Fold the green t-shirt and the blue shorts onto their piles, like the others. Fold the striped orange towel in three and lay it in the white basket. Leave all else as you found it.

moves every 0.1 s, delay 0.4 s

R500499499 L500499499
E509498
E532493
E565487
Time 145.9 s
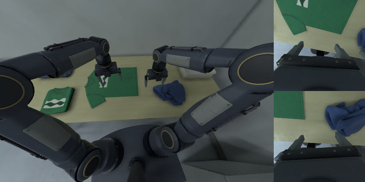C557 R530626344500600500598500520110e568534284 L460614342500600500598500520110e433535271 E488557

E600480
E626475
E640472
E639472
E623475
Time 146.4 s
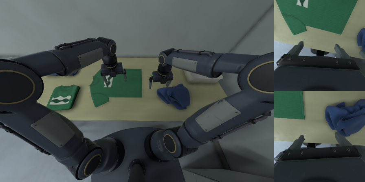C555 R547626338500600500600500505110e576535272 L478615346500600500600500505110e440535280 E497555

E594481
E557488
hold
hold
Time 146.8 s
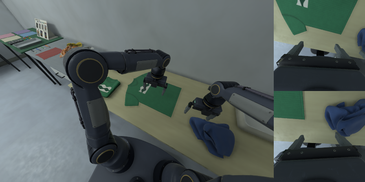C549 R598629293500600500587500450110e586537223 L544617338500600500587500450110e477538304 E530548

hold
hold
hold
hold
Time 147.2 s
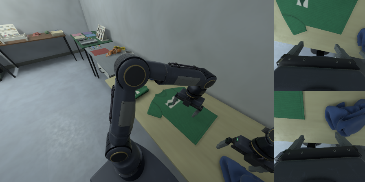C546 R612630266500600500571500430110e582539201 L570618323500600500571500430110e497539306 E545545

E498501
E482507
E452517
E418529
E393537
E385540
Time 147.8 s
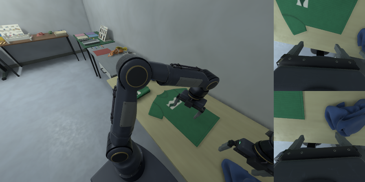C546 R611630267500600500572500430110e582538202 L570618324500600500572500430110e496539306 E544545

E398536
E429525
hold
hold
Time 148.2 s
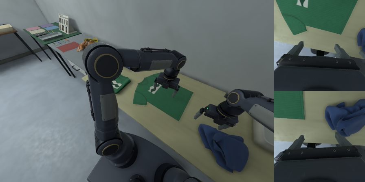C553 R589627307500600500592500462110e586536236 L529615344500600500592500462110e467536301 E522553

hold
hold
hold
hold
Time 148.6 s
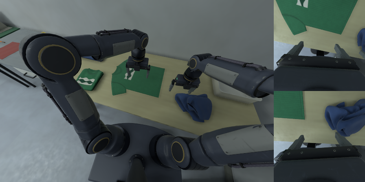C558 R568625327500600500599500485110e582534257 L501614349500600500599500485110e451534292 E508558

R498502501500497500500 L496503499500503500500
R495504502500494500494 L492506499500507500494
R493507505500490500500 L487510500500512500500
R491509506500487500489 L483512500500515500489
R491510507500486500500 L481514500500517500500
R491510506501487500492 L482514500500517500492
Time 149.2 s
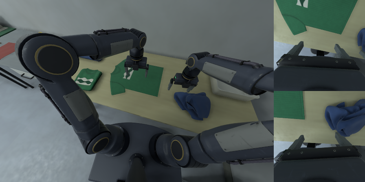C558 R567626328500600500599500488110e582534259 L499614349500600500599500483110e450534292 E508558

R491510506501486500500 L483514500501516500500
R491510506500486500495 L483514499501516500495
R491510507500486500500 L482514499500517500500
R491510507500486500496 L482514500500517500496
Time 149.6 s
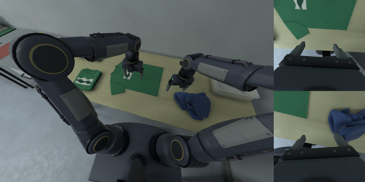C558 R564630331500600500600500506095e582535264 L493620349500600500592500462095e446535292 E508558

R491510507500486500500 L483514500500516500500
R491509507501487500496 L483514500500516500496
R491510507501487500500 L483513500500516500500
R491510507500486500495 L482514500500517500495
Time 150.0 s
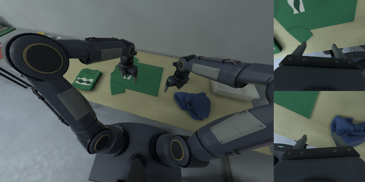C558 R560634334500600500596500527086e582537271 L485626350500600500580500440086e442535292 E508558

R491510507500485500500 L482514500500517500500
R491510507500486500496 L482514500500517500496
R491510506500487500500 L483513500501516500500
R491510506501486500496 L483514500501516500496
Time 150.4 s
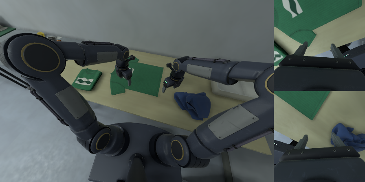C558 R556639337500600500589500545077e582539276 L478632350500600500564500423077e439536293 E508558

R491510507501486500500 L483514499500517500500
R491510507500486500496 L482514499500517500496
R492510507500486500500 L482514500500516500500
R492510506500486500495 L483514500500516501495
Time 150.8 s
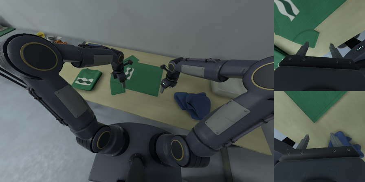C558 R553643340500600500578500562069e581542282 L471638350500600500543500410069e436537294 E508558

R491510507500486500500 L483514500500517501500
R491510507501487500496 L483514500500516500496
R491510507501487500500 L483514500501516500500
R491509507500486500496 L483513500501516500496
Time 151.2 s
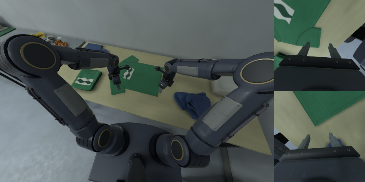C558 R549648344500600500563500577060e581545288 L464645351500600500520500402060e434539296 E508558

R491509507500486500500 L483513500500517500500
R492510506500487500497 L483513500500516500497
R494508505500489500500 L486511499500513500500
R496505503500492500500 L490508499500509500500
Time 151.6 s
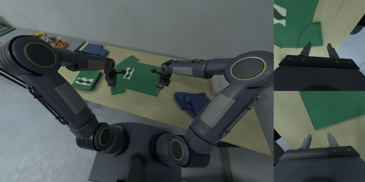C558 R545652347500600500547500588052e580548294 L457651351500600500496500400052e431541298 E508558

R498502501501496500500 L495504499500505500500
R499501500
hold
hold
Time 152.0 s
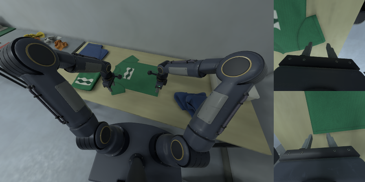C559 R542656350501600500530500595049e579552298 L450656351500600500475500403049e428543300 E508558

hold
hold
R501499498 L501498499
hold
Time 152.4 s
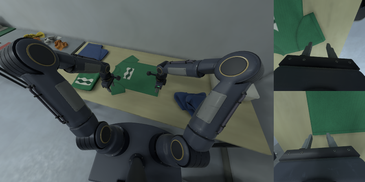C559 R542657350501600500528499596049e579552298 L449657351500600500472500404049e427543300 E508558

hold
R500499499
hold
L500500499
R501503499 L501503500
R501508499 L502508501
R502514499 L502513502
R503518499 L503517502501501500500
R504519499500501500500 L503519503
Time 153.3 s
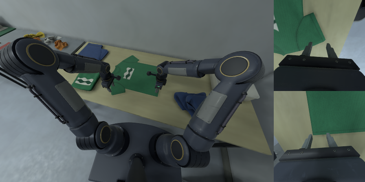C559 R542657350501600500528499596049e579552298 L449657351500600500472500404049e428543300 E508558

R503518499 L503519503
R502514499 L503515502
R502511499 L502510501500501500500
L501504500
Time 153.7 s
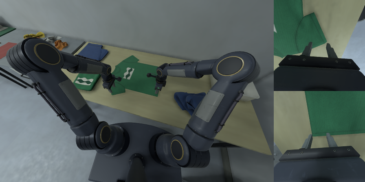C559 R543663350501600500528500596049e578555302 L450663352500600500471500404049e429546306 E508558

hold
R500499499
hold
L500500499
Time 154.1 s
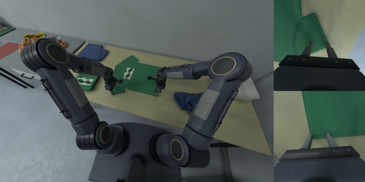C559 R544669349501600500529500596049e578557304 L451669354500600500470500404049e429549310 E508558

R500501499 L500501499
R500502499 L500502499
hold
hold
hold
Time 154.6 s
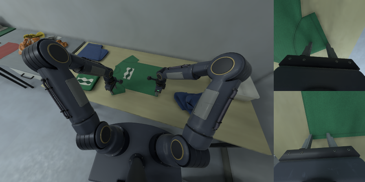C559 R544669349501600500529500596049e578557304 L451669353500600500470500404049e429549310 E508558

R500501499 L501501500
R500502499 L501502500
hold
L500500499
hold
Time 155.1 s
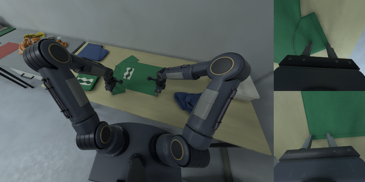C559 R544670349501600500529500596049e578557304 L451670354500600500470500404049e430549310 E508558

hold
R500501499 L500501499
R500502499 L500502499
R500502499
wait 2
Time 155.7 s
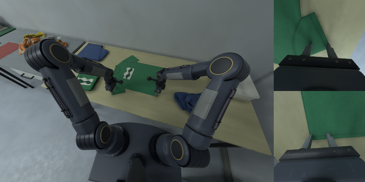C559 R544671349501600500529500596049e578557305 L451671354500600500470500404049e430550311 E508558

R500501500500500501494 L500501499500500500494
R500501500500500501490 L500501499500500500490
R500501499500500500490 L500501499500500500490
R500501499500500500490 L500501499500500500490
R500501499500500500497 L500501499500500500495
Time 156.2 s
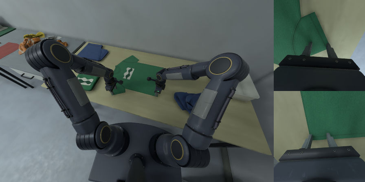C558 R544671349500600500529500596049e578558305 L451671354500600500470500404049e430550311 E508558

hold
hold
L500501499500500500497
hold
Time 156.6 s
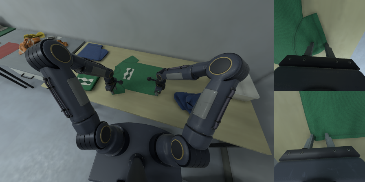C558 R543671350500600500529500596037e578558305 L451671354500600500470500404039e430550311 E508558

R500501499500500500494 L500501499500500500496
hold
hold
hold
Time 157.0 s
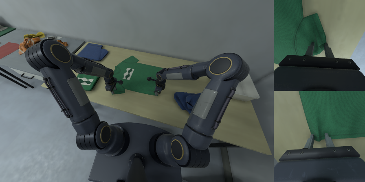C558 R543671350500600500529499596037e578558305 L451671354500600500470500404035e430550311 E508558

R501501499500500500494 L500501499500500500494
hold
L500501499500500501497
hold
hold
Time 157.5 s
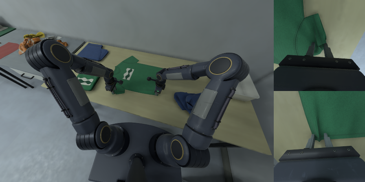C558 R543671350500600501529499596025e578558305 L451671354501600500470500404025e430550311 E508558

hold
hold
hold
L500501499500500500503
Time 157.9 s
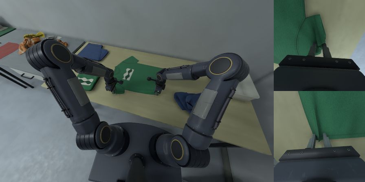C558 R544671350500600501529499596025e578558305 L451671354500600500470500405022e430550312 E508558

hold
hold
hold
L500501499500500500497
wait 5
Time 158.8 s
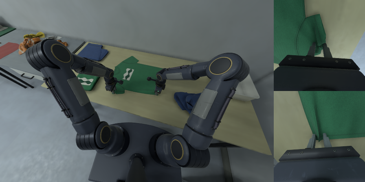C558 R544671350500600501529499596025e578558305 L451671354500600500470500405025e430550312 E508558

hold
L500501499500500500503
hold
hold
L500501499500500500497
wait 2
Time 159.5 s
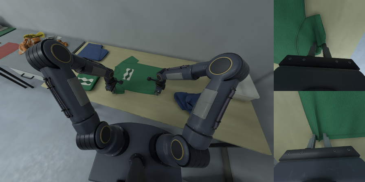C558 R544671350500600501529499596025e578558305 L451671354500600500470500405025e430550312 E508558

hold
hold
hold
hold
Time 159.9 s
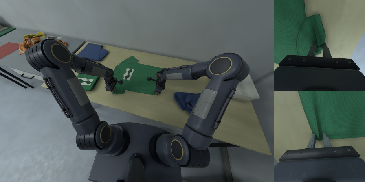C558 R544671350500600501529499596025e578558305 L451671354500600500470500405023e430550312 E508558

L500501499501500500503
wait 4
L500501499500499500497
hold
hold
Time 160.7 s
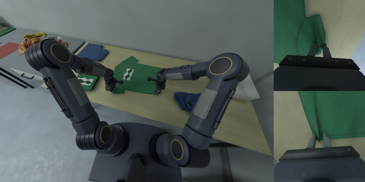C558 R544671350500600501529499596025e578558305 L451671354500600501470501405025e430550311 E508558

hold
hold
hold
hold
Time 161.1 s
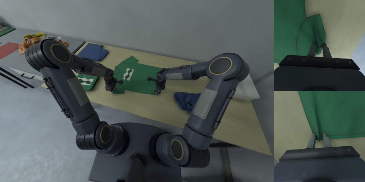C558 R544671350500600501529499596025e578558305 L451671354500600501471501404023e430550311 E508558

L500501499500500500503
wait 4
L500501499500500500497
hold
hold
L500501499500500500509
R500501499500501500493 L500501499500500500496
hold
hold
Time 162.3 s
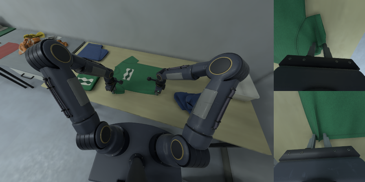C558 R544671350500600501529499596025e578558305 L451671354500600500471501404025e430550311 E508558

R501501499499500500504
hold
R501501499500500500500
hold
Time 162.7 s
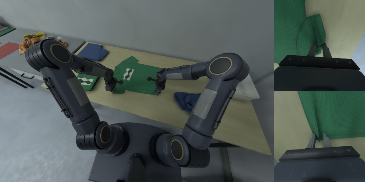C558 R543671350500600501530499595024e578558305 L451671354501600500471501404024e430550311 E508558

hold
hold
hold
hold
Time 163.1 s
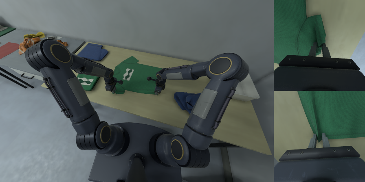C558 R544671350500600500530500595019e578558305 L451671354501600500471501404019e430550311 E508558

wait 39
R500501499500500500493 L500501499500500501493
hold
L500501499500500500500
R501501499500500500504 L500501499500500500504
hold
hold
hold
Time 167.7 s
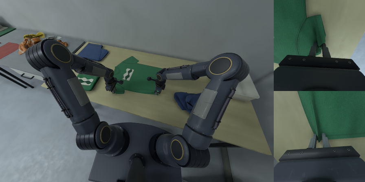C558 R543671350500600500530500595019e578558305 L451671354500600500471500404019e430550311 E508558

R500501499500500500495 L500501499500500500496
hold
L500501499500500500495
L500501499500500500504
L500501499500500500505
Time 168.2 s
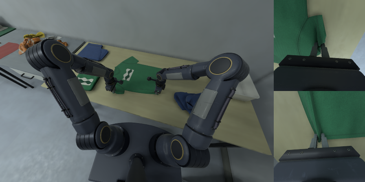C558 R544671350500600500530500596013e578558305 L451671354500600500471500404013e430550311 E508558

L500501499500500500490
R501501499500500500495
hold
hold
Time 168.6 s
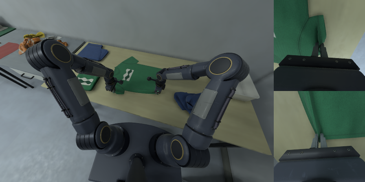C558 R543671350500600501530499596006e578558305 L451671354500600500471500404007e430550312 E508558

hold
hold
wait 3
L501496503
R500499498 L503489507
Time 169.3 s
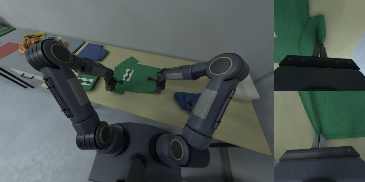C558 R543671350500600501530499596004e578558305 L452671354500600500471500404003e430550312 E508558

R500495498 L504479511
R499490498 L505472512
R499485497 L504467512
R499483497 L504466509
R499482496 L503465507
R499481496 L502466505
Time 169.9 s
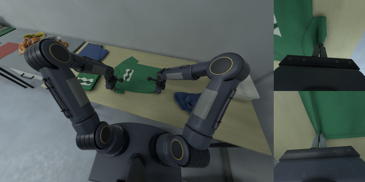C559 R543670349500600500530500596004e578557304 L453665357500600500471500404003e430548309 E508558

R499481496 L501466502501500500500
R498480496501500500500 L501465500
R498478494502500499500 L500465499502500499500
R498475493503500499500 L500465498503500499500
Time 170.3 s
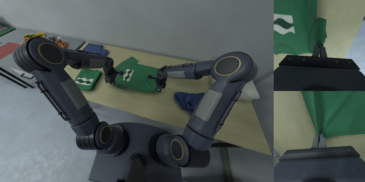C559 R543663348500600501530499596004e579553299 L454651361500600500471500404003e430544303 E508558

R497473491503500499500 L500465497503500499500
R497472490503500499500 L500465497503500499500
R497471490502500499500 L500465497
R497470488502500499500 L500465497502500499500
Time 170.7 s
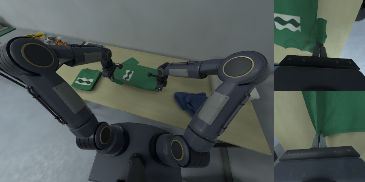C559 R542654346501600503530497596004e579548293 L454637362501600503471503404003e428540294 E508558

R497470488502500499500 L499466497502500499500
R497470488503500499500 L499466496503500500500
R497469488 L499465495503500500500
R497468487502500499500 L500465495502500499500
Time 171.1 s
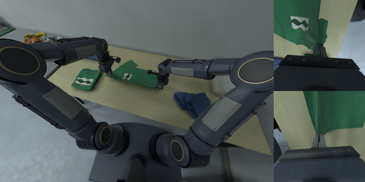C558 R541642343502600506529493595004e579542284 L454622361502600506471507405003e428537287 E508558

R497468488502500499500 L499465495502500499500
R497468488503500499500 L499465495503500499500
R497469487503500500500 L499466494
R496468487502500500500 L499465494502500500500
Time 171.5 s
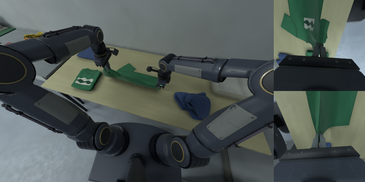C558 R539630338503599510529490595004e579537274 L454608359503599510471511405003e427535280 E508558

R496468487502500499500 L499466493502500500500
R497469487502500499500 L498466492503500499500
R497468487502500499500 L497466490
R496468487502500499500 L497466489502501499500
